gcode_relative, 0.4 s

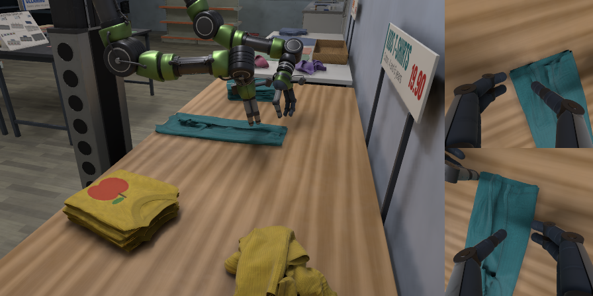R 534 -56 97, 19 22 -96, 36 -92 -14, 39, tips 0 -29 145, 12 28 146, -12 28 146. L 623 94 67, 13 -24 -96, -43 -89 16, 40, tips 0 29 145, 12 -28 147, -12 -28 146. Base. Camera 727 -1086 504, -25 86 -45, 96 28 0

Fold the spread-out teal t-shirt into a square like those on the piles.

T1 G91 G1 X56.1 Y-1.6 Z-32.8 A-1.1 B2.5 C4.6 S39.5
T2 G91 G1 X0.1 Y0.2 Z-16.0 A1.2 B1.1 C-2.2 S40.3
